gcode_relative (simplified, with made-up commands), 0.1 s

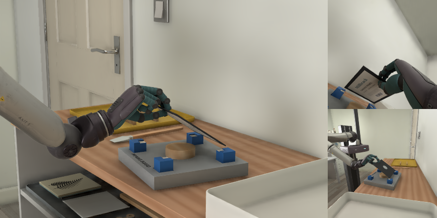R 553 -75 146, 91 29 -31, 29 11 95, 0, tips 15 40 123, 23 53 125, 6 54 125, -10 43 56, -22 42 51. Base. Camera 455 -1273 419, 8 97 -22, 100 -8 0

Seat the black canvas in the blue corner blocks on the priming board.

G91 G1 X-0.2 Y0.9 Z0.1
